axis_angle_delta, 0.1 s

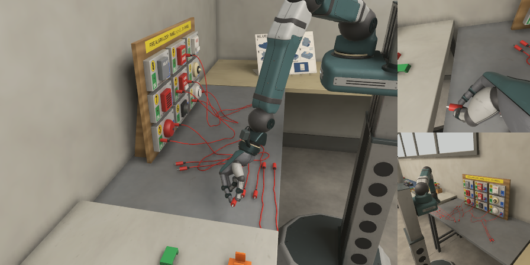R 339 549 876, -30 68 -67, 85 -13 -51, 1, tips 15 35 124, 16 58 126, 7 45 63. Base. Camera 155 1236 1442, 34 -83 -45, -93 -36 -4

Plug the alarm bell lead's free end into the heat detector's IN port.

position: 0.7 -2.5 0.8; rotation: -0.14 0.41 -0.90 3.7; gripper: 0.0; thumb: 0.1 0.6 -0.2; index: 0.1 -0.5 -0.2; middle: 0.0 0.0 0.0
base: 0.0 0.0 0.0
